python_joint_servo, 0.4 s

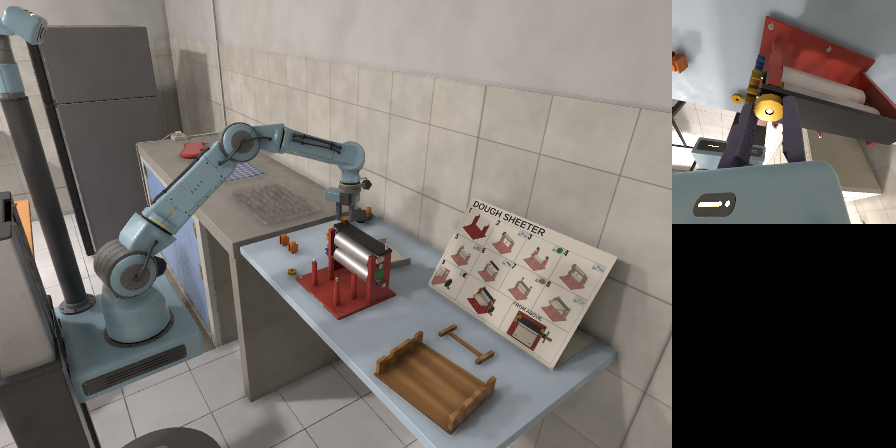R joints -9 48 -26 65 -5 84 110, 694 -38 188, 0 -1 -100, 51 -86 1, 28. Torso joints 515. Base. Camera -29 -1004 752, 51 74 -44, 82 -57 1
arm.servo_j([-0.161, 0.840, -0.449, 1.135, -0.086, 1.468, 1.917])
arm.gripper.move(0.028)
torso.move(0.515)
base.move(0.000, 0.000, 0.000)

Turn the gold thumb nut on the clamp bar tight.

arm.servo_j([-0.233, 0.848, -0.600, 1.170, 0.021, 1.487, 2.377])
arm.gripper.move(0.000)
